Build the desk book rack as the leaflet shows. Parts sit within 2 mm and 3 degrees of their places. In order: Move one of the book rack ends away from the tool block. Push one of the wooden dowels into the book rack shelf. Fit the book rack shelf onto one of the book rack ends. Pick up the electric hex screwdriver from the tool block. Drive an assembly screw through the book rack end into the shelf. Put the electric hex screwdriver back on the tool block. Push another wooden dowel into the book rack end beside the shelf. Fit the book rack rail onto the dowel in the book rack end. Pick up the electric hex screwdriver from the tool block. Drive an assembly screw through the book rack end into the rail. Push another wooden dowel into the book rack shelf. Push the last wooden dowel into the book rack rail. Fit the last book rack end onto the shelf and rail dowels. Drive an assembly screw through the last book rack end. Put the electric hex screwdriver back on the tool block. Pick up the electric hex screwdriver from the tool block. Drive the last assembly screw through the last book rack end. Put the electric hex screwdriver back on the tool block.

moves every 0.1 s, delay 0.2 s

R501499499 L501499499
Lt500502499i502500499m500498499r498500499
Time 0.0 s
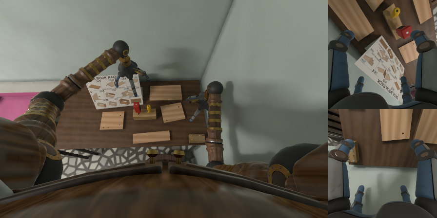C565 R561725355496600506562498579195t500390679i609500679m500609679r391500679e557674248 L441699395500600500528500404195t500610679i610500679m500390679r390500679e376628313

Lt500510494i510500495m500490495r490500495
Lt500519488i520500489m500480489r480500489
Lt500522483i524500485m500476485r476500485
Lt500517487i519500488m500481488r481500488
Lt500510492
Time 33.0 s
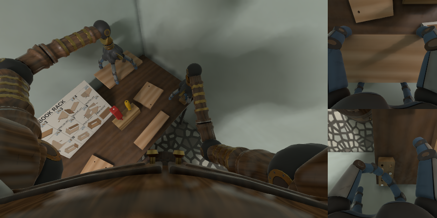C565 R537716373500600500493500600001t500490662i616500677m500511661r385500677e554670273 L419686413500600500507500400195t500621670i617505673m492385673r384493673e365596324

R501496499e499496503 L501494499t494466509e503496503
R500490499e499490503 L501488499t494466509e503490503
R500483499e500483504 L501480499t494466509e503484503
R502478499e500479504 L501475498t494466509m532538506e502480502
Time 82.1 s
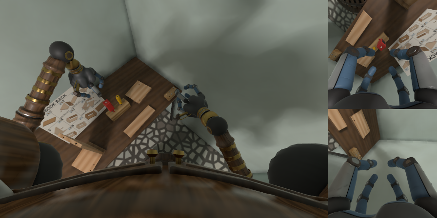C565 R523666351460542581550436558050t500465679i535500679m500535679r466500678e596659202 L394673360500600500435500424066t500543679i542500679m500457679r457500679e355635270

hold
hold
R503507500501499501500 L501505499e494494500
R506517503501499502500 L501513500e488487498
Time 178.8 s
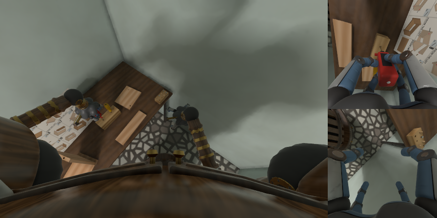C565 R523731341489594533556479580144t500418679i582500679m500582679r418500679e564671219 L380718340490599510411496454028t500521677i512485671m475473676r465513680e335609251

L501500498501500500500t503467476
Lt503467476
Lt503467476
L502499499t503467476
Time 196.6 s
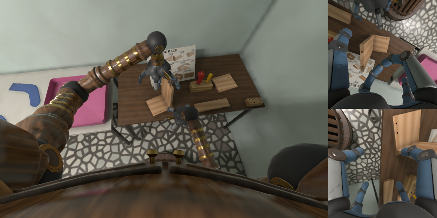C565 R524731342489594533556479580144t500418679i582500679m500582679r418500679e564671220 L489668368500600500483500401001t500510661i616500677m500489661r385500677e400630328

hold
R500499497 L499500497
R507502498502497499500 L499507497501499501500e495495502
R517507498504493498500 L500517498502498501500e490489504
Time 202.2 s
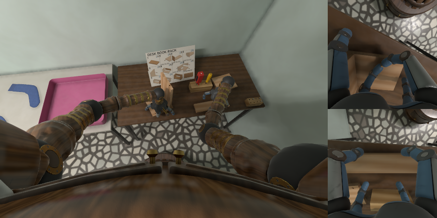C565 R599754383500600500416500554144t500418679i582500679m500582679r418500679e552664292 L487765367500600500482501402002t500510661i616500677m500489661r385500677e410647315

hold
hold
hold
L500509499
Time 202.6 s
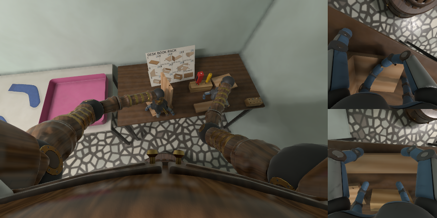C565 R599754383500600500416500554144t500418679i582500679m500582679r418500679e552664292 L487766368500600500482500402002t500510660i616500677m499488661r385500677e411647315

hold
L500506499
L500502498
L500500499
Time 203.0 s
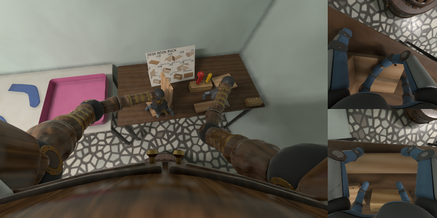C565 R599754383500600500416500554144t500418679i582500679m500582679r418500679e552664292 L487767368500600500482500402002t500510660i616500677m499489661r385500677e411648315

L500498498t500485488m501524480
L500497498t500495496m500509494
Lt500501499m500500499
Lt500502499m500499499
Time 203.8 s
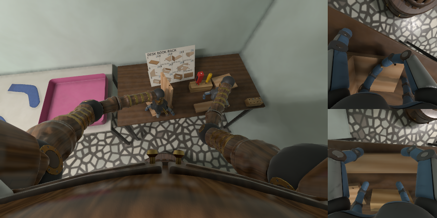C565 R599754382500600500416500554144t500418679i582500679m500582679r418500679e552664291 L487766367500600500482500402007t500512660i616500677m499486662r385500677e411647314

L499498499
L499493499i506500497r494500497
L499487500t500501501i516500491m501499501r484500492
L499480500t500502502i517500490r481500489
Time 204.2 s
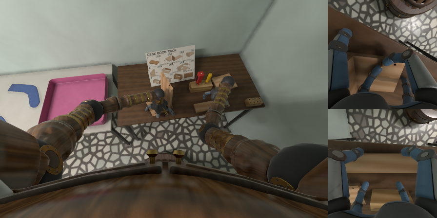C565 R599754383500600500416500554144t500418679i582500679m500582679r418500679e552664291 L487765366500600500482500402011t500515660i616500677m499484661r385500677e410647314

L500475499t500502502i516500490m501498501r484500489e491491506
L499478499i514500490r486500490
L499484499t500501501i511500491m500499501r489500492
L500492499i508500494r493500494
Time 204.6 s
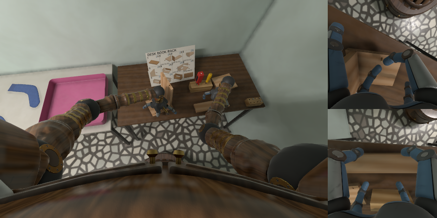C565 R599754383500600500416500554144t500418679i582500679m500582679r418500679e552664291 L487755367500600501482501402014t500517662i638500664m500483662r362500664e405645315

hold
Li502500498r498500498
Lr497500497
R500500499 Lr497500497
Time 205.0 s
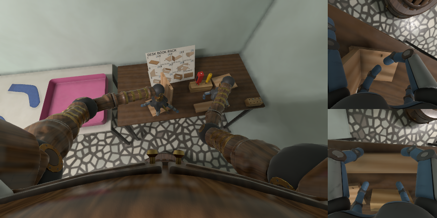C565 R599754383500600500416500554144t500418679i582500679m500582679r418500679e552664291 L487753367500600500482500402015t500517663i646500658m500482663r358500661e405644315

R500507499 Lr495500496
R500514499 Lr497500497
R501517499 Lr495500496
R501518499 Lr495500496
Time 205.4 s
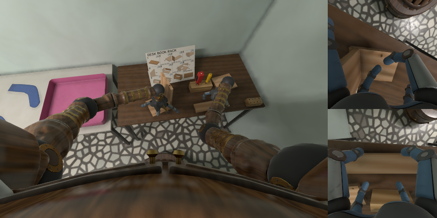C565 R599757383500600500416500554144t500418679i582500679m500582679r418500679e553663292 L487753367500600500482500402015t500517663i645500657m500482663r358500661e405644315

R500516499
R499512499 Lr498500498
R499506499
hold
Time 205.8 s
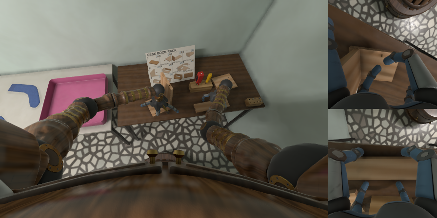C565 R599765382500600500416500554144t500418679i582500679m500582679r418500679e554662294 L487753367500600500482500402015t500517663i646500657m500482663r354500658e405644315

hold
Rt500505500i497500500m500498500r503500500
Rt500510500i492500500m500492500r508500500
Rt500513500i488500500m500489500r512500500
Rt500508500i488500500m500489500r512500500
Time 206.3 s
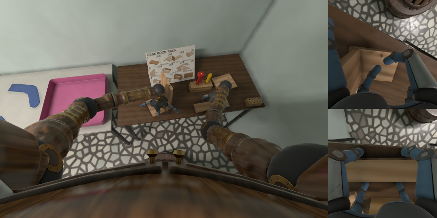C565 R599766383500600500416500554140t500421679i580500679m500581679r420500679e554662294 L487753367500600500482500402015t500517663i646500657m500482663r354500658e405644315

Rt500507500i488500500m500488500r512500500
Rt500510500i488500500m500488500r501500500
Rt500501500i499500500m500499500r501500500
Rt500510498i485501497m502485497r518499497
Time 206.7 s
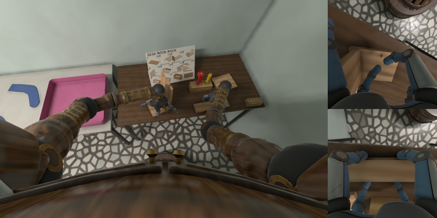C565 R599766383500600500416500554116t500432679i567499679m499568679r432500679e554662294 L487754367500600500482500402015t500517663i646500657m500482663r354500658e405644315

R500500499t500521495i469502492m502468492r536499492
Rt500529492i458503487m502457487r545498486
Ri462506488m505462488r539493488
Rt500527493i465510489m512469491r533484490
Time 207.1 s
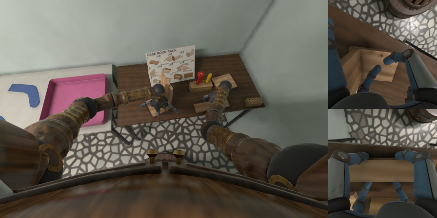C565 R600766383500600500416500555105t500436678i561495678m494561678r439507678e554662294 L487753367500600500482500402015t500517663i646500657m500482663r354500658e405644315

Rt500527493i465513489m517472492r530479491
Ri465514489m518472492r530477491
Ri465515488m519472491r530476490
R500497499i465516488m519472491r530474490 L499498498
R500490499i464517488m520472491r530473490 L498491498
R499482499i464518487m521472491r530471489 L497483498
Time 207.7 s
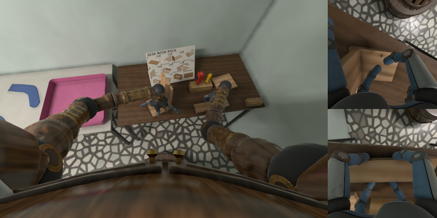C565 R600766382500600500416500554100t500437678i559493677m491557677r442510677e554662294 L487753366500600500482500402015t500517663i646500657m500482663r354500658e404644315

R495475496502497501500t500526493i464519487m522472491r530470489 L494471497
R490472490505495502500i463520487m524473491r530470489 L493462495500501500500e482488505
R483478483508491502500 L493459495e483485508
R477486478512487503500i464522487m525472491 L494460496499502500500
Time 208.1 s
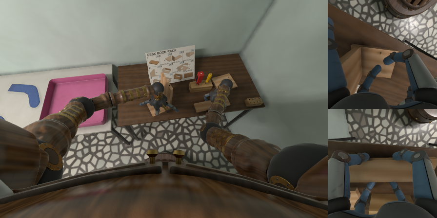C565 R598758381499600502415498552100t500437678i559493677m491557677r442509677e552666285 L485744366500600501481501402015t500517663i646500657m500482663r354500658e398641315

R474490476514486503500i464523487m526472490 L496461497499504500500
R473490477514485502500 L497461497500505500500
R473490478514485502500i464524487m528471490 L498462498500506501500e491483512
R472489478515485502500 L499460499499507501500e493480515
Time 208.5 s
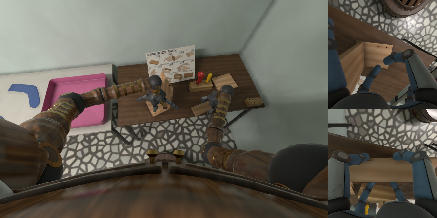C565 R586751372494597522406487530101t500437678i559494678m492557677r442509677e558673258 L483724365501600501476501403015t500517663i646500657m500482663r354500658e391635318

R469488477516484502500t499526493i464525486m529471489r529469489e521499442 L500457500499509500500e494479515
R465487476517483501500e517495443 L500455500499511500500e494477515
R461485475519482500500t499526493i464527486m529470488 L500452499499514500500e495475517
R459484476521481499500 L501449500500517500500t500495500m500505500e496472518
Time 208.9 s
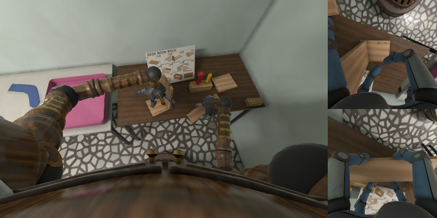C565 R574746365486591539402483506101t500437678i559494678m493558678r442510677e568673231 L483708365500600501465501406015t500517663i646500657m500482663r354500658e387626324

R459484477521482498500 L502449501500519500500e498469520
R459484479521483497500 L504451501499522500500t500495500m500505500e500467521
R458484481522484496500 L505455502499525500500t500495500m500505500
R458484483523485496500 L505459502500525501500t500495500m500505500
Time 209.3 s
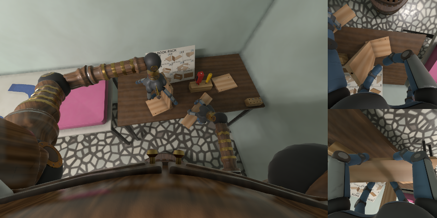C565 R556739356476577559404490474101t500437678i559494678m492558678r442510677e579666209 L484685366501600501441501419007t500513663i646500657m500486663r354500658e385612333

R457484484523486495500 L504464502500523501500t500495500m500505500
R456485486524487494500 L504471501499519500500t500498498i500500501m500504497
R454485488524487493500 L503480501499514500500t500491493i497500503m500514489r505500504
R453485490524489492500 L501488501500508500500t500493494i492500506m500512491r507500506
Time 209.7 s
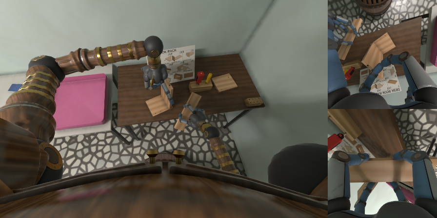C565 R536731350466556576412510453101t500437678i560494678m492558678r442510677e587661200 L486668367500600501415500447000t500508663i646500657m500491664r354500658e386601339

R452485493524490492500 L500495499500503500500t500497498i492500506m500505497r508500506
R451486496525492492500 Lt500500499i492500506m500502499r508500506
R450487499525494491500 Lt500500499i493500505m500502498r508500506
R451489503524495491500e470513515 Li494500504m500502498r508500505
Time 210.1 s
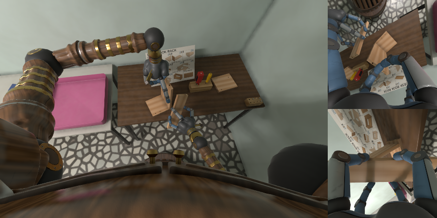C565 R515724347458531586424540449101t500437678i560494678m492558678r442510677e583662200 L486663367500600500410500456000t500507662i638500663m500492663r362500664e386599340

R452490507523497490500e469514522 Li495500504r505500503
R459493511518499492500 Li497500502r502500501
R472498517510500496500 Li499500501m500502498r499500499
R482502520504499498500t499526493m529469488r530469489
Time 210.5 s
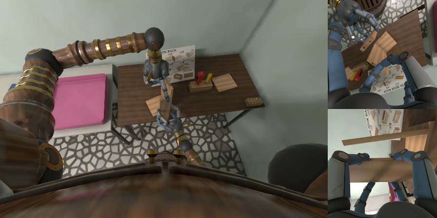C565 R493719349456505590435567464101t500438678i559495678m492558678r442510677e569667207 L487664367500600500410500456000t500508662i631500669m500492662r371500670e387599340

R488503521 Lr498500499
R490503520
R492503518
R494502512500500500500
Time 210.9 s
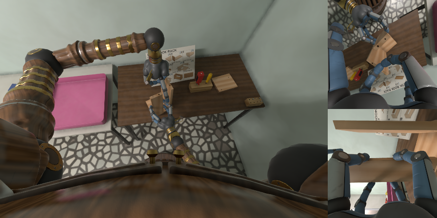C565 R485720358456500590437571469101t500438678i560495678m492558678r442510677e563671217 L487664367500600500410500456000t500508662i631500669m500492662r369500668e387599340

R498500505
hold
hold
hold
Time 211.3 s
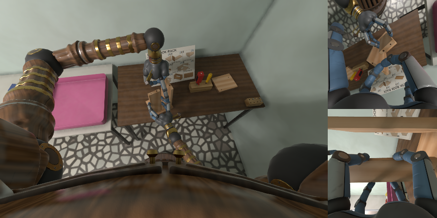C565 R483721363456501590437571469101t500438678i560495678m492558678r442510677e562672220 L487664367500600500410500456000t500508662i631500669m500492662r368500668e387599339

Li501500500
hold
R500499499
Lt500499499i502500498
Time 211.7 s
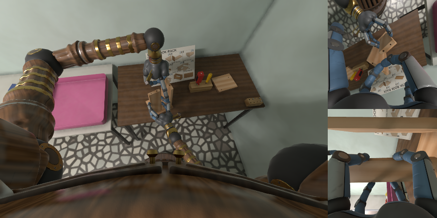C565 R483721363456501590437571468101t500438678i560495678m492558678r442510677e562672221 L487664367500600500410500456000t500508662i632500669m500492662r368500668e386599340

Li503500498
Rt499526493r531469488 Li501500499
hold
Li501500499m500501499
R501499499 L502499499i499500500
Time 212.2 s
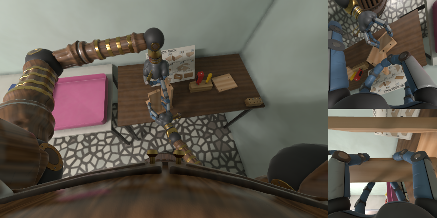C565 R483721363456501590437571468101t500438678i560495678m492558678r442510677e562672220 L487664367500600500410500456000t500508662i633500668m500492662r368500668e386599340

Li498500501
R501499499
hold
Lm500502498
R501499499 L501501499
R503500500500500501500 L501507498m500502499e500501500
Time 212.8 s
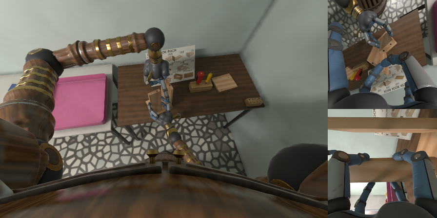C565 R483721363456501590437571468101t500438678i560495678m492558678r442510677e562672220 L487664367500600500410500456000t500508662i632500668m500491662r368500668e387599340

R505501500500500502500 L501515498e500505498
R505502500500500502500 L501523498e501511496
R504502500 L502529498e502514495
R502502499 L501528498e502514495
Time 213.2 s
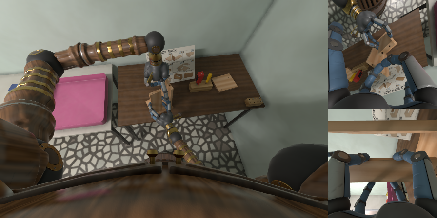C565 R485722363456500590436570468101t500438678i560495678m492558678r442510677e563672221 L487670367500600500410500456000t500508662i632500668m500491662r368500668e387601339

R501502499 L501523498e502511496
R500503499 L501519498
R500502499 L501515498
R501501499 L500509499
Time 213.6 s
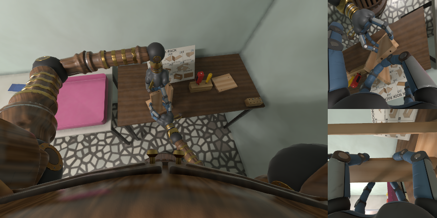C565 R485724363456500590436569468101t500438678i560495678m492558678r442510677e563672222 L487682366500600500410500456000t500508662i632500668m500491662r368500668e388606337

hold
Rt499526493m529468488r532469488
R501499499500500500500t499526493
Rt499526493
Rt499526493 L501502499m500503499
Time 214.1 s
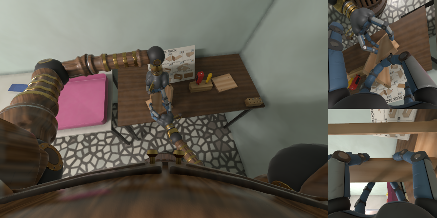C565 R485724363456500590435569468101t500438678i559495678m492558678r442510677e563672222 L487684367500600500410500456000t500508662i632500668m500491662r368500668e388608337

Rt499526493 L502505499
Rt499526493 L502507499
Rt499526493 L502508499t500498499m500502498
Rt499526493 L502508499
Rt499526493 L502507499
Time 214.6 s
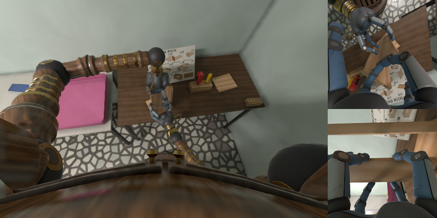C565 R485724363455500590435569468101t500438678i559495678m492558678r442510677e563672222 L488687367500600500410500456000t500508662i632500668m500492663r368500668e389609336

Rt499526493 L501507499t500492494i501500500m500512490r499500499
R500499499t499526493 L501508499t500484487i498500501m500523479r502500501
R500500499t499526493 L500510499t500480482i494500504m500530470r507500504
R501501499t499526493 L500511498t500480483i493500504m500530472r508500505
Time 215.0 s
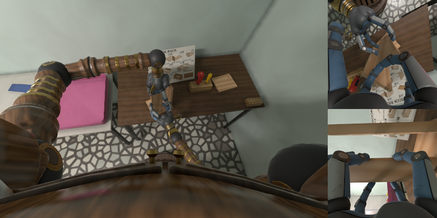C565 R485725363455500590435569468101t500438678i560495678m492558678r442510677e562672223 L488689367500600500410500456000t500507660i633500668m500493660r368500668e389610336

R501501499t499526493 L500512498t500481484i492500505m500529473r508500505
R501502499t498525493 L501514498i493500504r508500504
R501502499t498525493 L501516498i494500503r507500503
R500502499t498525493 L500517498r506500503
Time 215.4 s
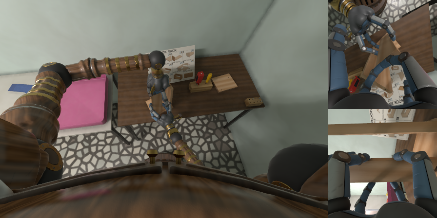C565 R485727364455500590435569468101t500438678i560495678m492559678r442511677e562672224 L488691368500600500410500456000t500506659i623500674m500493659r378500674e390611336

R500502499t498525493 L500518498t500481485i496500501e502506498
Rt498525493 L500519498i496500501e502505499
R500500499t498525493 Li497500501m500529474
Rt498525493
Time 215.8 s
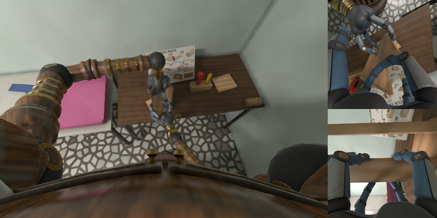C565 R485728364456500590435569468101t500438678i560495678m492559678r442511677e562673225 L488692368500600501410501456000t500506658i618500676m500493658r384500677e390612336

Rt498525493
Rt498525493
Rt499521495i469520490m517469490r530480490
Rt499508499i488504498m506489498r511492498 L501511498t500487490i507500497m500522482r493500497
Rt500499500i501500500m500501500r499500500 L501505498t500499499i516500491m500507496r483500491
Rt500499500 L501493498t500508504i521500488m500493504r483500490
Rt500499500i502501500m502502500r498499500 L501480498t500509504i517500489m500491504r478500485
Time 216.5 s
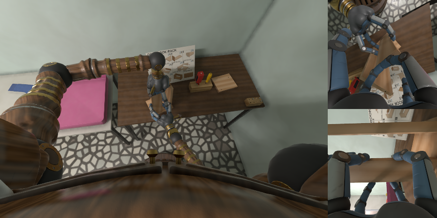C565 R485728364456500590435569468102t500437678i560494678m491559678r442511677e562673225 L488692368500600500410500456000t500506658i620500675m500494658r380500675e390611337

Rt500498500i502502500m502502500r498498500 L500470498i514500490m500492503r486500489
R501499498t500495500i506502500m503506500r494497500 L500469497i510500492r489500491
Rt500488500i513504501m505514501r486495501 L500475498r495500496e499487505
Rt500484500i518505500m508520500r480490501 L501484499e500491504
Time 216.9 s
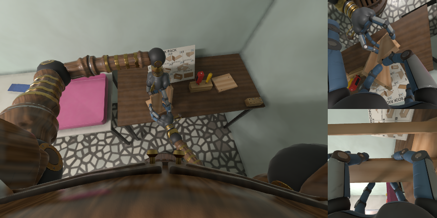C565 R485727363456500590435569468110t500434678i564495678m492563678r437511677e562672224 L488681367500600500410500456010t500515663i644500660m500485662r356500659e388607337

Rt500483500i518503500m506519500r481492501 L501492500e501495503
R501500499t500485500i516502500m503516500r484495500
R504499493t500492500r491498500 L501499499
R507500484
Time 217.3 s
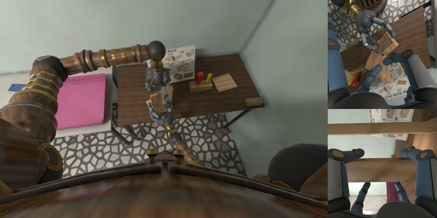C565 R485728363456500590435569468148t500415678i582499679m499583678r417502679e562672224 L488677367500600500410500456011t500515663i646500658m500485663r353500657e388604338

R512500474
R516499467m501500500
R515500470
R511500479e511495488
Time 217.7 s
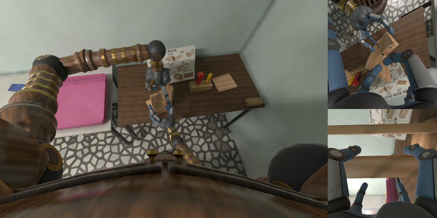C565 R489728355456500590436569468160t500410678i589500679m499590679r411501679e566670215 L488677367500600500410500456011t500515663i646500658m500485663r354500657e388604338

R505500490
R502500497
hold
hold
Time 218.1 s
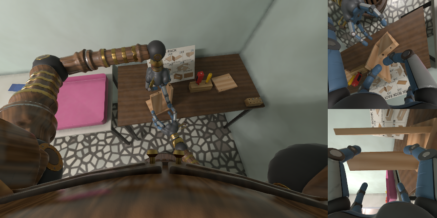C565 R493728348456500590435569468160t500410678i589500679m500590679r411501679e569669211 L488677367500600500410500456011t500515663i646500658m500485663r354500657e388605339

hold
hold
Lt500503503i499500501m500497503r502500502
Lt500522513i491500507m500478513r509500507
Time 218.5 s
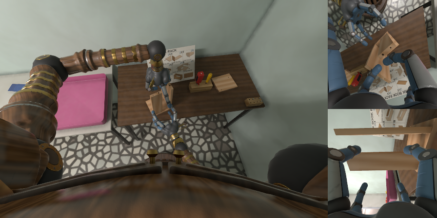C565 R493728348456500590435569468160t500410678i589500679m500590679r411501679e569669211 L488677367500600500410500456011t500515663i646500658m500485663r354500657e388604338

Lt500548519i478500515m500450520r522500515
Lt500568515i470500518m500425514r530500517
Lt500569502i474500513m500430502r526500513
Lm500454495
